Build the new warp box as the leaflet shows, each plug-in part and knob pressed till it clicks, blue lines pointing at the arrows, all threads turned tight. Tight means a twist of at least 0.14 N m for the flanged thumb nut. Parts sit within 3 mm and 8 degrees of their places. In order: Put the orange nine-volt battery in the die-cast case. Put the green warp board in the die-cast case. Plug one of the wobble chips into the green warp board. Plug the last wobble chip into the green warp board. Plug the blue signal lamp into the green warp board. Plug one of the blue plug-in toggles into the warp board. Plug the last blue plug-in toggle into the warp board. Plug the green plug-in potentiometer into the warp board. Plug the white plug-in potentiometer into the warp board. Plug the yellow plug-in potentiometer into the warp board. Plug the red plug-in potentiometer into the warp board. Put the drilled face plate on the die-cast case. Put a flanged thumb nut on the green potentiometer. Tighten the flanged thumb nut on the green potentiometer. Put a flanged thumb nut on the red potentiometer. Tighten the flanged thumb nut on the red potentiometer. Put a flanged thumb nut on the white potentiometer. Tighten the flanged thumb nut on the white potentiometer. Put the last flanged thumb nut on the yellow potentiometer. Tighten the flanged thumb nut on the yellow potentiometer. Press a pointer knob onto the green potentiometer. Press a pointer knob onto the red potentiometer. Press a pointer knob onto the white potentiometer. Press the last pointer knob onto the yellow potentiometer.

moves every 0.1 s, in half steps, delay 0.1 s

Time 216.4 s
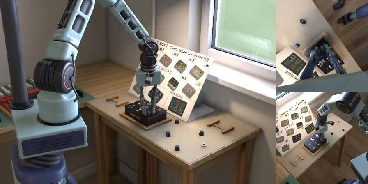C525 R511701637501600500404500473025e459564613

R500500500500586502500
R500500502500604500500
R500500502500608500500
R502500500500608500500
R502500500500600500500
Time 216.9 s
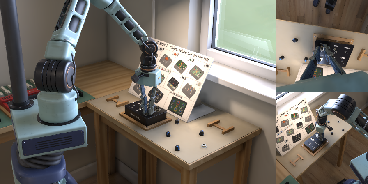C525 R511701637500600500416500554017e453568618

R502500500500562500500
R500500500500522500500
hold
hold
R500500498500506500490
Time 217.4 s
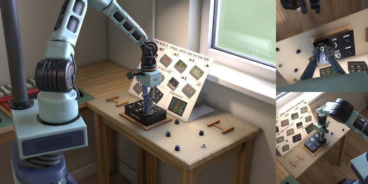C525 R511701637500600500441500581017e449570622

R500500498500512500500
R500500500500512500500
R500500500500510500500
R500500500500508500500
R500500500500506500500
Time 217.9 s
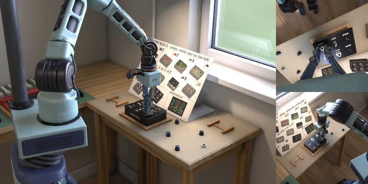C525 R511701637500600500448500586016e449571622

hold
hold
R500500500500508500500
R500500500500512500500
R500500500500512500500
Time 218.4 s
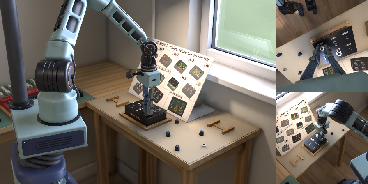C525 R511701637500600500453500588016e448571623

R500500500500512500500
hold
R500500500500506500500
hold
hold
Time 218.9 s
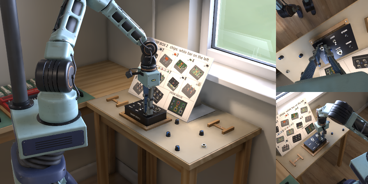C525 R511701637500600500459500591016e448571623

R500500500500502500510
R500500500500502500509
hold
hold
hold
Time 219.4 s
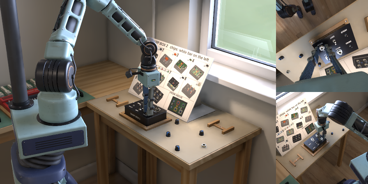C525 R511701637500600500459500591025e448571623

hold
R500482498
R505462495500500500503
R527452477500492500500
R553454455500480500500
R575470437500460500500
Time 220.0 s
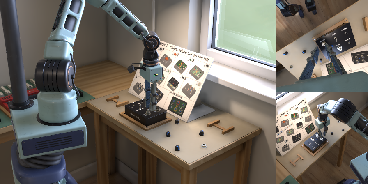C525 R515693634500600500455500590029e447568620

R586490427498438500500
R591500422498418498500
R591500422500406498500
R591498422500398498500
R589498423500398500500e581508450
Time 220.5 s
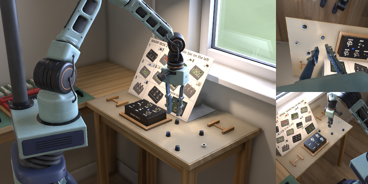C525 R539690613500600500408500539028e468566609

R591500422500396498500
R590502425500398498500
R579516434500410498500
R564532446500424498500
R538542467500446498500
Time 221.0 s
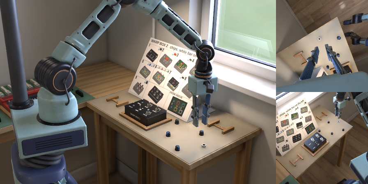C525 R560692595500600500410500457028e489570594

R515540488500468498500
R502524500500486498500
R500508500500496498500
hold
hold
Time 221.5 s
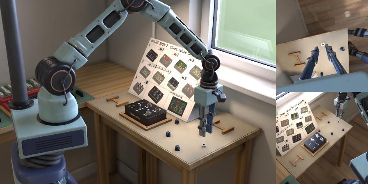C525 R566700590500600500425500433028e496575591

hold
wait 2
R498512500
R498528500
R498546500
R498554498
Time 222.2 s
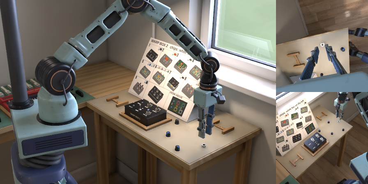C525 R565702591500600500425500434028e497576591

R498548498
R498534500
R500518500
hold
R500500500
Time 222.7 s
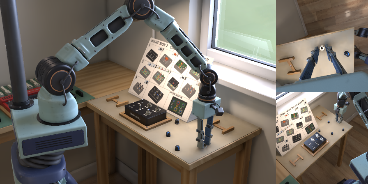C525 R565713591500600500425500434028e501582592

R500500500500500500481
hold
hold
hold
hold
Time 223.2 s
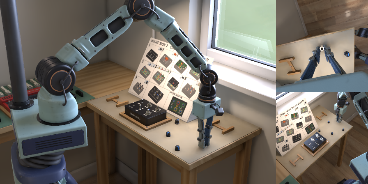C525 R565713591500600500425500434017e501582592

hold
hold
hold
R500484500500494500500
R500468500500486500500
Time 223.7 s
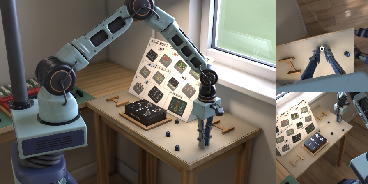C525 R565713590500600500426500433016e501582592

R498452500500458500500
R498442500498428500500
R498434502498408500500
R493430507500394500500
R478442519500390500500
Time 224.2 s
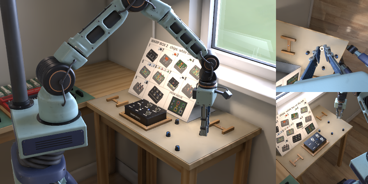C525 R564698591501600500477500403016e497573586

R460458535498392500500
R447478549498390500500
R442492553498388500500
R442500553500390500500
R440500556500392502500
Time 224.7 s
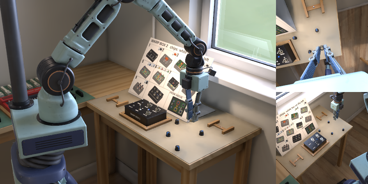C525 R552690602501600500573499432016e489563580

R440500556500390500500e484488500
R440502556500390500500
R438500554500392500500
R440500554500392500500
R440500554500390500500
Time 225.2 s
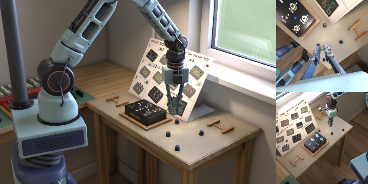C525 R535690617501600500595499530016e485559579

R440500554500392500500
R440500554500392500500
R440500556500390500500
R438502554500390500500
R440502554500390500500
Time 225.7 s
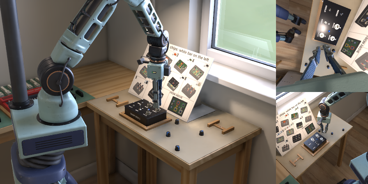C525 R519690632501600500522500598016e484559579

R440500554500390500500
R444502551500392500500
R451508544500394502500
R462514535500400502500
R478520521500422500500
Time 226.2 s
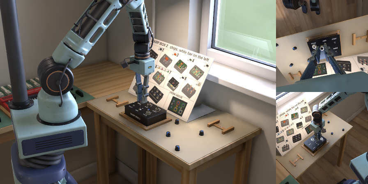C525 R504691646500600500427500568016e488563581

R491520507502450500500
R496512502502476500500
hold
hold
hold
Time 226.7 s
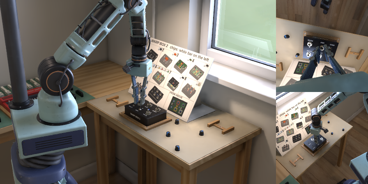C525 R502695648500600500409500541016e492566582

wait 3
R504502500
R506506499
R504512502
R502516502
R500518500
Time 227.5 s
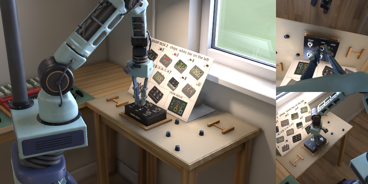C525 R503696648500600500409500542016e493567583

R500518500500502500505
R500514500500524500500
R500508500500550500500
R500502500500578500500e472486521
R500502500500602500500
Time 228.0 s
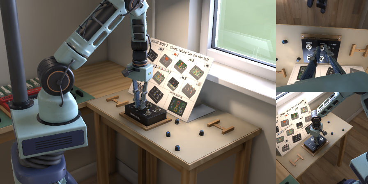C525 R503700648500600500418500558017e493568586

R500502500500614500500
R502502500500614502500
R502502500500612502500
R500502500500616500500
R500502500500616500500
